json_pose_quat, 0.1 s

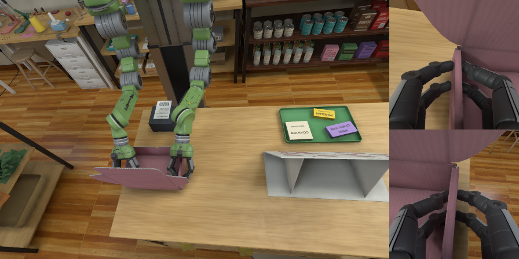R 672 -137 29, 72 4 -69, 9 -100 3, 3, tips 19 -9 143, 18 9 143, -18 6 142, -18 -13 144. L 679 107 50, 75 -10 -65, -3 -99 11, 4, tips 18 13 143, 18 -7 142, -18 -9 142, -18 10 143. Base. Camera 956 289 829, -54 -15 -83, -5 99 -14
{"right": {"position": [0.672, -0.137, 0.029], "rotation": [0.003, -0.918, -0.046, -0.393], "gripper": 0.003, "thumb": [0.019, -0.009, 0.143], "index": [0.018, 0.009, 0.143], "middle": [-0.018, 0.006, 0.142], "ring": [-0.018, -0.013, 0.144]}, "left": {"position": [0.679, 0.107, 0.050], "rotation": [0.059, 0.908, 0.010, 0.415], "gripper": 0.004, "thumb": [0.018, 0.013, 0.143], "index": [0.018, -0.007, 0.142], "middle": [-0.018, -0.009, 0.142], "ring": [-0.018, 0.010, 0.143]}, "base": [0.000, 0.000, 0.000]}

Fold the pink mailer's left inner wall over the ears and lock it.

{"right": {"rotation": [0.003, -0.918, -0.045, -0.394], "gripper": 0.000, "thumb": [0.018, 0.014, 0.129], "index": [0.018, -0.023, 0.123], "middle": [-0.018, -0.023, 0.122], "ring": [-0.018, 0.022, 0.122]}, "left": {"position": [0.679, 0.112, 0.046], "rotation": [0.121, 0.903, 0.043, 0.410], "gripper": 0.000, "thumb": [0.018, -0.006, 0.134], "index": [0.018, 0.010, 0.131], "middle": [-0.018, 0.012, 0.131], "ring": [-0.018, -0.010, 0.132]}}
